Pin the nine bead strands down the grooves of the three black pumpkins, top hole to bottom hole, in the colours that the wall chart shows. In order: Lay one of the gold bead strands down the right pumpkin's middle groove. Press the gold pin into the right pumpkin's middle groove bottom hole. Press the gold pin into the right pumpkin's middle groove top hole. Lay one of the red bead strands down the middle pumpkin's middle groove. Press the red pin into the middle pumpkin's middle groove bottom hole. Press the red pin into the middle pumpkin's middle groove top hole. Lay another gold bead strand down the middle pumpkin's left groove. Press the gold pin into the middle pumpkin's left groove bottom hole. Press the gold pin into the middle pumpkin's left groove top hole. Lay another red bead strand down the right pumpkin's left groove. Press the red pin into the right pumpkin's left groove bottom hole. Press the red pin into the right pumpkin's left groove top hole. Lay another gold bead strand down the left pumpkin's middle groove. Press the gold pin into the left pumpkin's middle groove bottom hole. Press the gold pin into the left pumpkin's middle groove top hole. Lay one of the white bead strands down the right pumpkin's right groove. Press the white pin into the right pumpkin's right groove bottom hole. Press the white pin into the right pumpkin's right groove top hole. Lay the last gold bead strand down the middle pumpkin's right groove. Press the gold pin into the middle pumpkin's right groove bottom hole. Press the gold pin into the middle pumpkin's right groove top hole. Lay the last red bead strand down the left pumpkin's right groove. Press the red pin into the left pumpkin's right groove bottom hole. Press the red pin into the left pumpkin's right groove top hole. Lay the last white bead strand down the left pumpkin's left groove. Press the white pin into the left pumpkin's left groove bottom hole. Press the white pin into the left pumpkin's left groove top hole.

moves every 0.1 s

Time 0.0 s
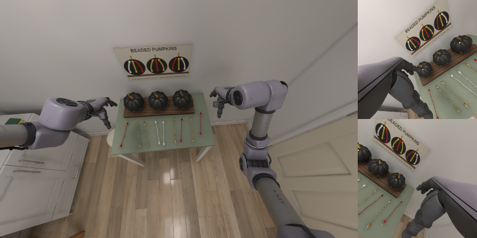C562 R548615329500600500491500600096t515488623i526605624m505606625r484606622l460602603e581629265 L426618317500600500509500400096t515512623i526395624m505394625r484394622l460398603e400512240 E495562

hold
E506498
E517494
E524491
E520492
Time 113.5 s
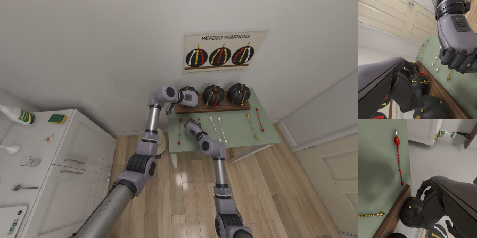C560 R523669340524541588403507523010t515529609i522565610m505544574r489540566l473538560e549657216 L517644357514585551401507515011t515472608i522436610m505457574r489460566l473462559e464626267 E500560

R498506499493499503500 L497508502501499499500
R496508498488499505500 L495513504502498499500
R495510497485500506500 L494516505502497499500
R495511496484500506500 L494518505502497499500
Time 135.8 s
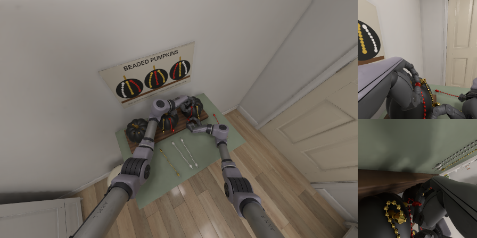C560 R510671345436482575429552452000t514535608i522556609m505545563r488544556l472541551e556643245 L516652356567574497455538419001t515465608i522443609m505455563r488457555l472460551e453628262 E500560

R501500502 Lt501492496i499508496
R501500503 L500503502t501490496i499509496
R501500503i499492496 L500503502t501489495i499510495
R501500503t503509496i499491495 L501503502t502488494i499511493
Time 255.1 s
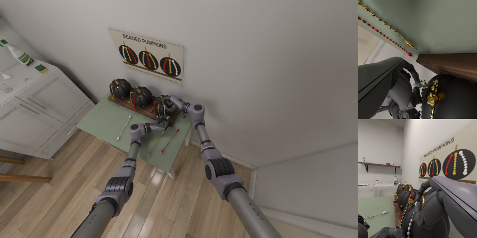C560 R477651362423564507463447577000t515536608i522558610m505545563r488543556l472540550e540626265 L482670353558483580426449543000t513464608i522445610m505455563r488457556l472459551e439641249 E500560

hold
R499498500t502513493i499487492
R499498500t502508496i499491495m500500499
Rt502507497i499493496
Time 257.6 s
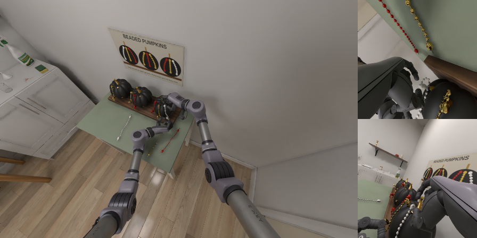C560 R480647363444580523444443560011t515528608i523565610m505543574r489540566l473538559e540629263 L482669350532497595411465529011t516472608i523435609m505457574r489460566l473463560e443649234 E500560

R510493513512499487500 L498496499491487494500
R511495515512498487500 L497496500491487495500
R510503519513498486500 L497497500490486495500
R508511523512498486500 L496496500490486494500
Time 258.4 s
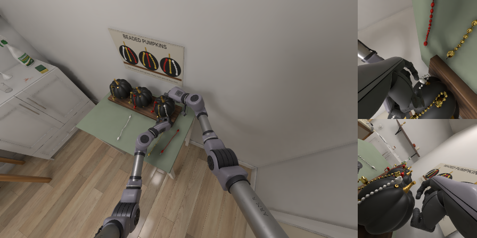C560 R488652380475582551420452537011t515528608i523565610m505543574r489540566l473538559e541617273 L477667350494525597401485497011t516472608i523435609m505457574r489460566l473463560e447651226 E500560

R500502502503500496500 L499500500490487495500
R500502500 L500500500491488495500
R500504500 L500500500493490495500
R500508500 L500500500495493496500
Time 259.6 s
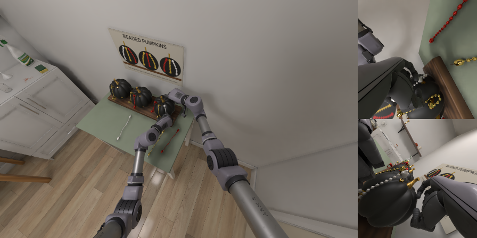C560 R488655381477581554419453536012t515528608i523567610m505543574r489540566l473538559e541618273 L476669353478542588403493479009t516471608i522438607m505457574r489460566l473463560e449650229 E500560

Ri499496500 Li500495505
R499506498 L497502504i501494507
R499504499i499495500 L497500500i501493507
R498500499500499499500 L499498495i501492507
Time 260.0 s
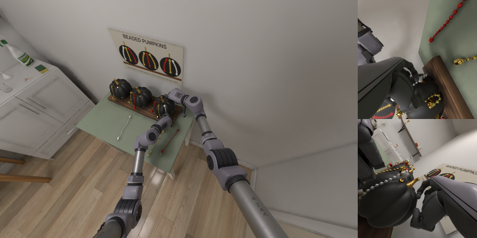C560 R488655381477581554419453536011t515528608i523565609m505543574r489540566l473538559e541617273 L476669352478542588403493479009t516471608i522437609m505457574r489460566l473463560e449650229 E500560

R498490496500497497500 L502494486
R497480492501494494500 L505491479
R496479487502490491500i500501500 L505492481i500501499
R495484482502488489500i500503500 L503494487i500504496
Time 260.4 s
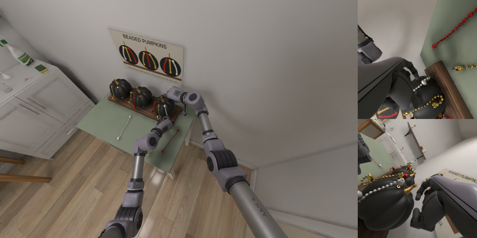C560 R487649377479582553412460527010t515528608i522562609m505543574r489540566l473538559e541619272 L477665345477541588403492478013t516472608i523431613m505457574r489460566l473463560e451652222 E500560

R494489480501486488500 L501496493i500504496
R494494479501486488500 L500499498
R494497480502486488500 Li500501499
R494501480501486488500 Li500501500
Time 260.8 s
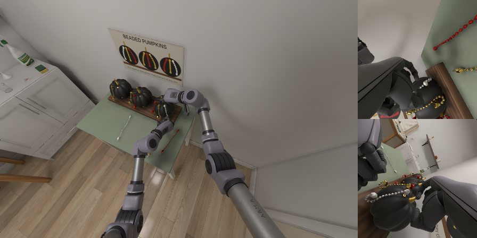C560 R485646368484584552403477508011t515528608i522565609m505543574r489540566l473538559e539621270 L478665344477541588403492478011t516472608i523435610m505457574r489460566l473463560e451652220 E500560

R495504483501489491500
R497505489501492494500
R498503494500495496500
hold
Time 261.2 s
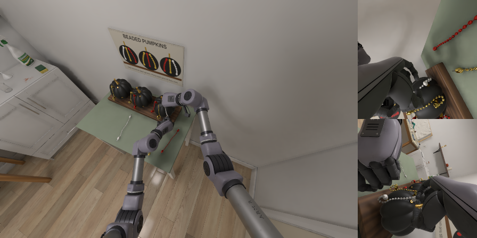C560 R483647363487585552401488495011t515528608i522565609m505543574r489540566l473538559e538622269 L478665344477541588403492478010t516471608i522436610m505457574r489460566l473463560e451652220 E500560

hold
R500501500
hold
R500503501500501501500
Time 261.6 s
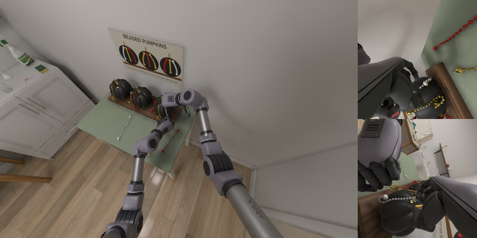C560 R483647363487585551401488494011t515528608i522565609m505543574r489540566l473538559e538622269 L478665344477541588403492478010t516471608i522436610m505457574r489460566l473463560e451652220 E500560

R499506503
R499507503499501500500
R498506503
R498507503i500501502
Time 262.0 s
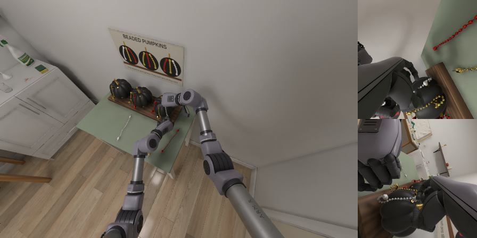C560 R482649364486585551401487496010t515528608i522563607m505543574r489540566l473538559e538621269 L478665344477541588403492478010t516471608i522436610m505457574r489460566l473463560e451652220 E500560

R499508502i500502503
R499508503i500503504
R500509503i500504504
R500510503i500505505
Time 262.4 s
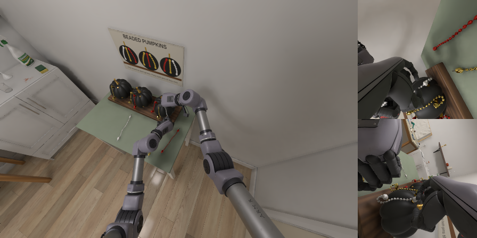C560 R482650365486585551401486496010t515528608i522562607m505543574r489540566l473538559e538620270 L478665344477541588403492478010t516471608i522436610m505457574r489460566l473463560e451652220 E500560

R500508503i500505505
Ri500506505
Ri500507506
Ri500508506
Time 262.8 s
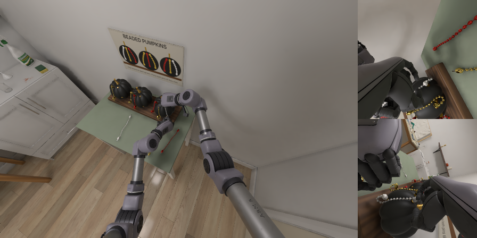C560 R481650365486585551401486495009t515528608i522562607m505543574r489540566l473538559e538620271 L478665344477541588403492478010t516471608i522436610m505457574r489460566l473463560e451652220 E500560

R501507501i500509507
R502504499
R503499497i501509507
R503494494i500509506
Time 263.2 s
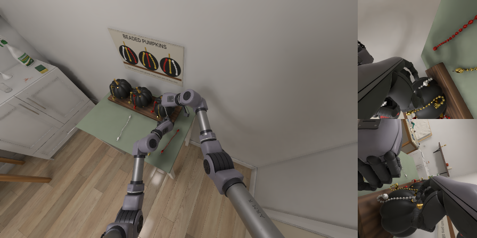C560 R482650364486585551401487496011t515528608i523565611m505543574r489540566l473538559e538621270 L478665344477541588403492478010t516471608i522436610m505457574r489460566l473463560e451652220 E500560

R503488491
R502483491i500504501
R501482494i500496496
R501485497i499493495
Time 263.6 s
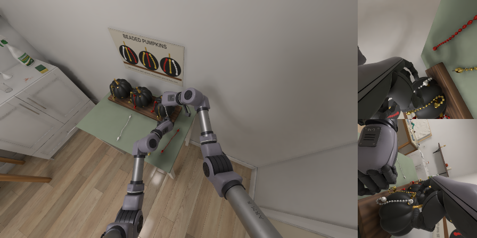C560 R484643361487585551401487496014t515528608i523571614m505543574r489540566l473538559e537623268 L478665344477541588403492478010t516471608i522436610m505457574r489460566l473463560e451652220 E500560

R501489498
R500495498
hold
R500500500
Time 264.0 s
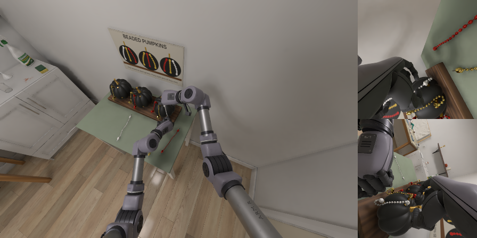C560 R484640360487585551401487496011t515528608i523565610m505543574r489540566l473538559e537623268 L478665344477541588403492478010t516471608i522436610m505457574r489460566l473463560e451652220 E500560

hold
hold
hold
B499503499
B497510495
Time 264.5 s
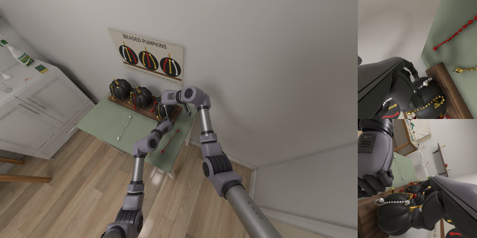C560 R484640360487585551401487496011t515528608i523565610m505543574r489540566l473538559e537623268 L478665344477541588403492478010t516471608i522436610m505457574r489460566l473463560e451652220 E500560

B495520490
B492530484
B490539479
B488548475
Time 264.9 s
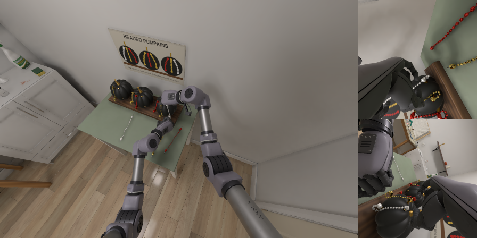C560 R483642357487585551401487497011t515528608i523565610m505543574r489540566l473538559e535625264 L477667340477541588403492479010t516471608i522436610m505457574r489460566l473463560e449654217 E500560

B487554472
B486559470
B485562468
B485564467
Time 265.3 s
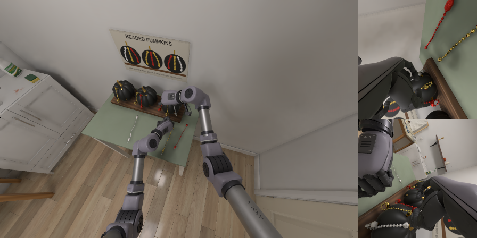C560 R480641361488585551401487498011t515528608i523565610m505543574r489540566l473538559e531623267 L474665344478541589402492480010t516471608i522436610m505457574r489460566l473463560e444653222 E500560

B485564466
B485563467
B486558470
B487553472
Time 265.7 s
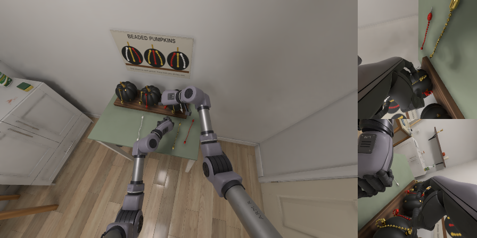C560 R483641358488585551401487497011t515528608i523565610m505543574r489540566l473538559e535623265 L477665342478541588402492479010t516471608i522436610m505457574r489460566l473463560e449653219 E500560

B488546476
B490539480
B493529485
B495519490
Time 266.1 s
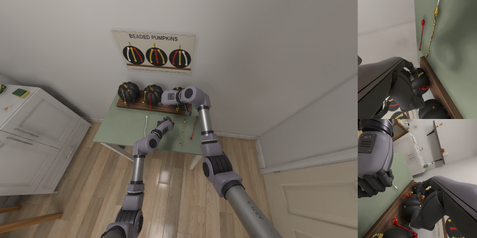C560 R482643357487585551401487497011t515528608i523565610m505543574r489540566l473538559e534626264 L476668341478541588402492479010t516471608i522436610m505457574r489460566l473463560e448655218 E500560

B497509495
hold
hold
hold
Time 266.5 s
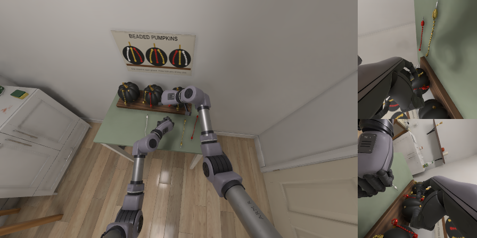C560 R484643358488585551401487497011t515528608i523565610m505543574r489540566l473538559e536625265 L478667341478541588402492480010t516471608i522436610m505457574r489460566l473463560e450655219 E500560

hold
hold
hold
hold
B501496499
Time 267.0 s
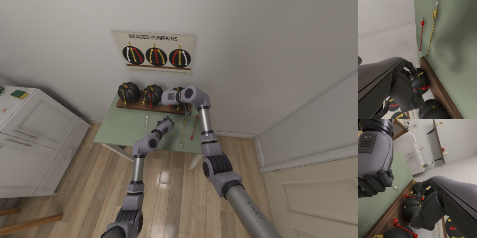C560 R484643358488585551401487497011t515528608i523565610m505543574r489540566l473538559e536625265 L478667341478541588402492480010t516471608i522436610m505457574r489460566l473463560e449655219 E500560

B503490497
B504487496
hold
hold
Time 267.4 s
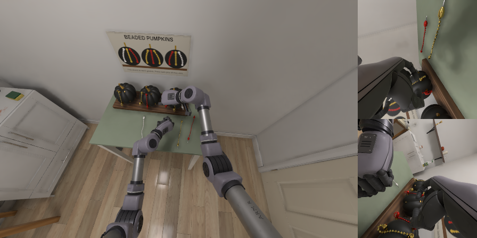C560 R486643361487585551401488496011t515528608i523565610m505543574r489540566l473538559e538626268 L480667344477541588403492478010t516471608i522436610m505457574r489460566l473463560e452655221 E500560

hold
hold
hold
hold
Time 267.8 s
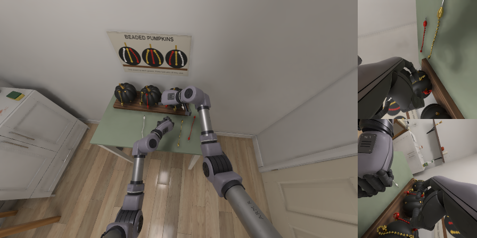C560 R483643358487585551401487497011t515528608i523565610m505543574r489540566l473538559e535626265 L477668341478541588403492479010t516471608i522436610m505457574r489460566l473463560e449655218 E500560

hold
hold
hold
R502503501500501500500 L501503500497501499500
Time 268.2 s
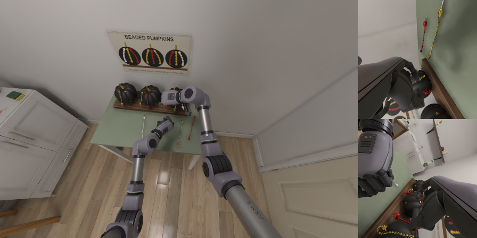C560 R483643358487585551401487497011t515528608i523565610m505543574r489540566l473538559e535626265 L477668341478542588402492479010t516471608i522436610m505457574r489460566l473463560e449655218 E500560

R504507502501502500500 L503507499493501498500
R507512502502503500500 L504510499488502497500
R509516503502503500500 L506513498484502496500
R510517504502504501500 L506514498483502496500
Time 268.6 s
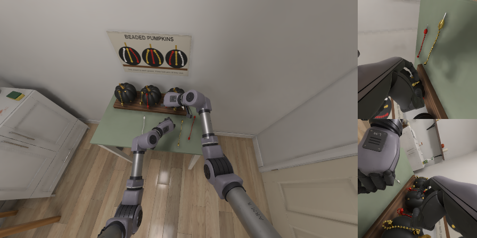C560 R486649359490584553401487501011t515528608i523565610m505543574r489540566l473538559e536628263 L479674340482559579402493483010t516471608i522436610m505457574r489460566l473463560e448654223 E500560

R510517503503504501500 L507512498483502495500
R510517502503504500500 L507512496482502495500
R509516503502504500500 L507510495482502496500
R510517503502504500500 L507509495481501497500
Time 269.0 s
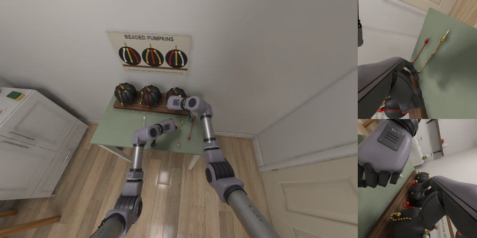C560 R490656361492582557401486507011t515528608i523565610m505543574r489540566l473538559e539632260 L482679337489579561401495488010t516471608i522436610m505457574r489460566l473463560e447652231 E500560

R510516502503504500500 L507508494481501497500
R510515502503504500500 L508507493482501497500
R509515502502504500500 L507507493482501498500
R510516501502504500500 L508506493482501498500
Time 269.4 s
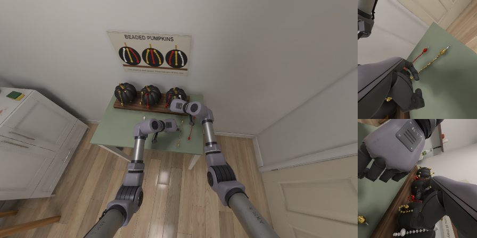C560 R495663362496580560402486512011t515528608i523565610m505543574r489540566l473538559e540635257 L485683334492592537401495490010t516471608i522436610m505457574r489460566l473463560e447648240 E500560

R510515501502505500500 L508505492482500498500
R510515501502505500500 L509506490481500498500
R510515501502504500500 L509505490481500498500
R511514500502504500500 L509505490482500499500
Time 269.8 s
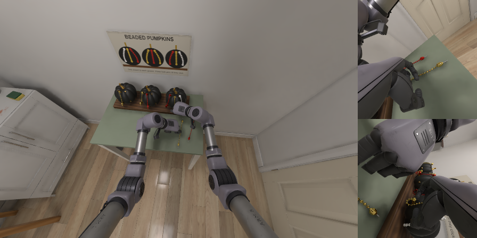C560 R500669362500578563403485519011t515528608i523565610m505543574r489540566l473538559e542638254 L489686328494599510400495492010t516471608i522436610m505457574r489460566l473463560e449644248 E500560

R511515499502504500500 L509506489482501499500
R510517499502504500500 L509506487482501499500
R509518499503505500500 L509506486482500500500
R509518498503505499500 L510507485482499500500
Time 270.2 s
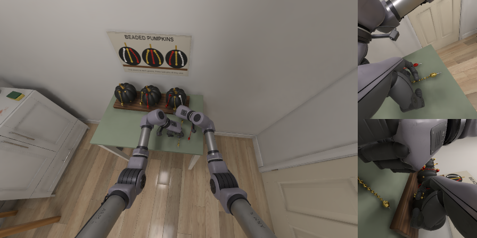C560 R504677362505576565404485525011t515528608i523565610m505543574r489540566l473538559e544641250 L493689321495598483400493494010t516471608i522436610m505457574r489460566l473463560e451639255 E500560

R510520497502505499500 L510508483482499500500
R510522497502506499500 L510508483482500501500
R509521497502506499500 L510507483483500502500
R507517498502504499500 L508505486487499501500
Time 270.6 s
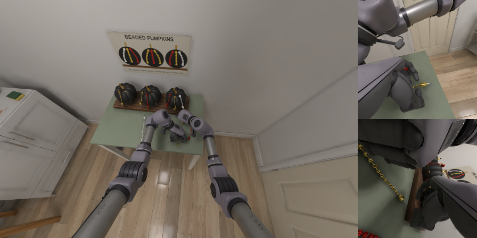C560 R508686360511574567406485532011t515528608i523565610m505543574r489540566l473538559e544644246 L498692313493590458401490495010t516471608i522436610m505457574r489460566l473463560e453633261 E500560

R506512499501503499500 L506504489491499501500
R503506500 L503502494495500501500
hold
hold
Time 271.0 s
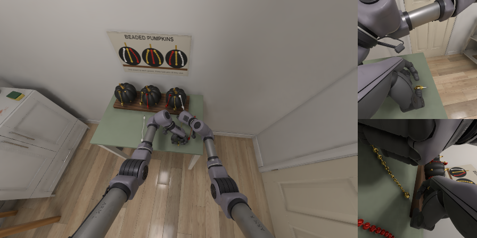C560 R510688360513573567407485534011t515528608i523565610m505543574r489540566l473538559e544644245 L499692310492587452401489495010t516471608i522436610m505457574r489460566l473463560e454631263 E500560

R500499500
hold
L500503500500500499500
L499505500
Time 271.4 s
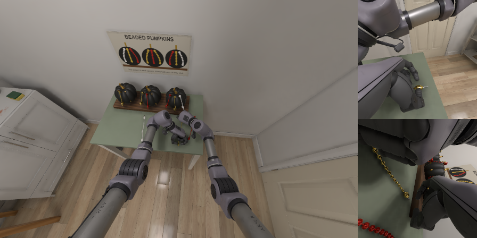C560 R510688360513573567407486534011t515528608i523565610m505543574r489540566l473538559e544644245 L499693310493587452401490495010t516471608i522436610m505457574r489460566l473463560e454631263 E500560

L499505500
L500505500
L500506500
L500505500
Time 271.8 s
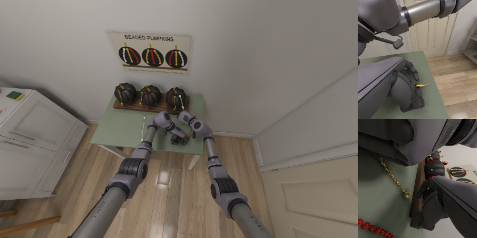C560 R510688360513573567407486534011t515528608i523565610m505543574r489540566l473538559e544644245 L498695310493587452401490496010t516471608i522436610m505457574r489460566l473463560e453630264 E500560

L500505500
L500505500
hold
Li500499501
hold
Lt498500500i500498501
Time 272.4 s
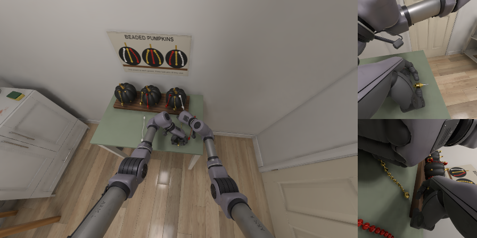C560 R510688360513573567407486534011t515528608i523565610m505543574r489540566l473538559e544644245 L499696310494588453401490495010t516472608i522436609m505457574r489460566l473463559e453630264 E500560

Lt499499500i500500501
Lt499496500i500504501
hold
Lt499496501
Li500504501
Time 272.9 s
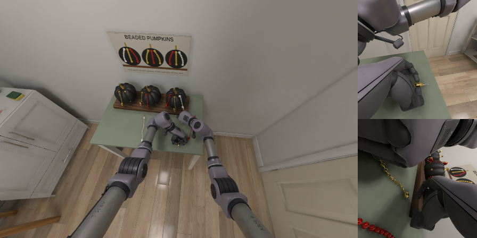C560 R510688360513573567407486534011t515528608i523565610m505543574r489540566l473538559e544644245 L499696311494588453401490495005t516468608i522440609m505457574r489460566l473463560e453630264 E500560

Lt499498501i499504501
L499505498t499498500i499504500
Lt499497500
Lt500497499i500504498m500500499r500500499l500500499
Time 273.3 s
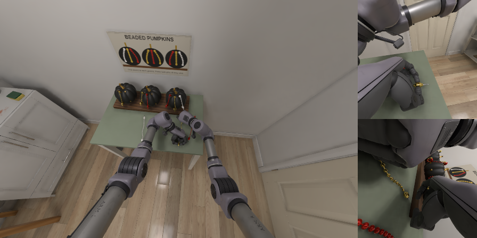C560 R510688360513573567407486534011t515528608i523565610m505543574r489540566l473538559e544644245 L499696311494588452401490495002t516467608i522443609m505457574r489460566l473463560e453629265 E500560

Lt500491496i499509495m500500497r500500497l500500498
Lt501487494i499513492l500500497
Li499512493m500500497r500500497
Lm500500497r500500497l500500498
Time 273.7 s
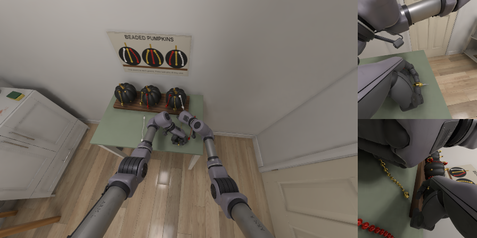C560 R510688360513573567407486534011t515528608i523565610m505543574r489540566l473538559e544644245 L499696311493588453401490495000t516466607i522445608m505457571r489460563l473463557e453629265 E500560

L499501498m500500497r500500497l500500498
L499496499500500499500m500500497r500500497l500500498
R502499499 L498491502502501498500
R504497499501500501500 L496487505505503497500t502491497i499509496m500500497r500499497l500499498
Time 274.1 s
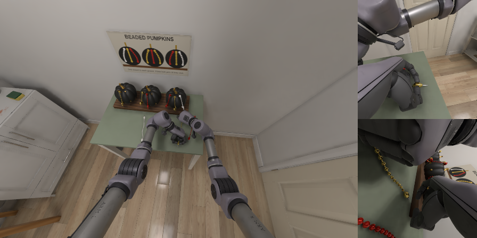C560 R510687360513573567407485534011t515528608i523565610m505543574r489540566l473538559e545644245 L498693312494589455400492496000t514465607i522445608m505457567r489460560l473463555e453631263 E500560

R506496500 L494485508508504495500t502496499i500505498m500500497l500499498
R507495500501501501500 L493486510510506493500m500500497r500499498l500499498
R505496500502501501500 L493488510512507492500t502495498m500499497r500499498l500499498
R502497500502501500500 L495488509513507492500
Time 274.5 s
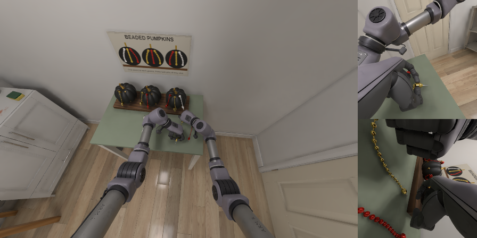C560 R513686360512572569408483534011t515528608i523565610m505543574r489540566l473538559e546645244 L496688316501596471400503505001t515466608i522445609m505456563r488459557l473461552e451634260 E500560

R499499499501501500500 L497491506513507493500r500499499l500499499
R497500498501501500500 L498492504513507493500r500498499l500499499
R495501497 L498494502513507492500
R493502496501500500500 L498496500513508492500
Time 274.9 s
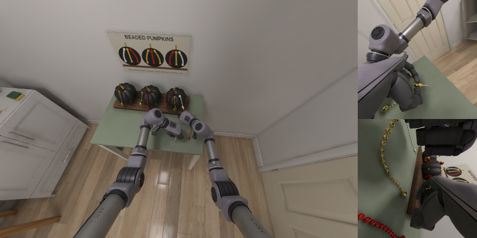C560 R511686359513571569408483535011t515528608i523565610m505543574r489540566l473538559e545646242 L495684319511599490402512518001t515466608i522445609m505455563r488457555l472460551e449638256 E500560

R493501496 L498498499513508492500
R494501496501500500500 L499498500513507492500
R495501497 L499498500513507492500
R495502497500499500500 L499498501513508492500
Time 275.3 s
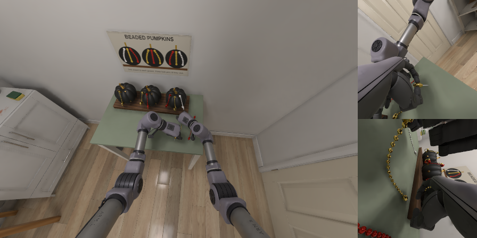C560 R509686358513570570408482535011t515528608i523565610m505543574r489540566l473538559e543647241 L495683319523597508407519532001t515466608i522445609m505455563r488457555l472460551e447642251 E500560

R494503497499499500500 L499498502513508492500
R494505497498499500500 L499500501513507492500
R494507496498500499500 L498501500512507492500
R495508496498500499500 L499501501512507493500
